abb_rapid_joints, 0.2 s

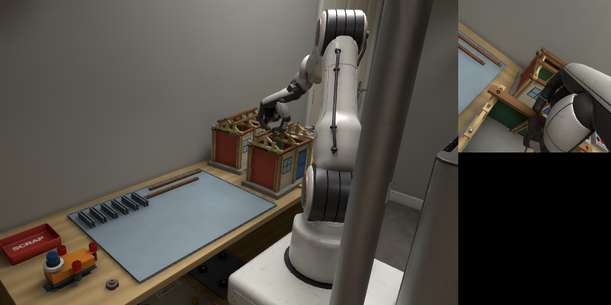R joints 54 24 89 24 60 -93, 532 -435 207, 0 1 -100, 100 3 0, 0, tips 24 52 154, 26 82 155, 9 64 90, -15 60 80, -31 59 72. Torso joints 580. Base. Camera -208 623 616, 63 -69 -36, -73 -68 4
MoveAbsJ [53.8,24.2,89.5,24.2,59.7,-92.8], vmax, fine, tool0;
g_MoveTo 0.0;
Set_thumb [24.3,52.0,153.7];
Set_index [25.7,82.0,155.4];
Set_middle [9.3,63.8,89.6];
Set_ring [-14.6,60.0,79.8];
Set_little [-31.4,59.3,72.1];
Set_torso [580.0];
Set_base [0.0,0.0,0.0];

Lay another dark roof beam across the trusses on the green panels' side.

MoveAbsJ [53.7,24.4,89.8,24.6,59.1,-93.2], vmax, fine, tool0;
g_MoveTo 0.3;
Set_thumb [26.0,64.9,147.5];
Set_index [27.5,70.1,149.3];
Set_middle [9.3,63.9,89.6];
Set_ring [-14.4,59.7,80.2];
Set_little [-30.8,59.3,72.0];
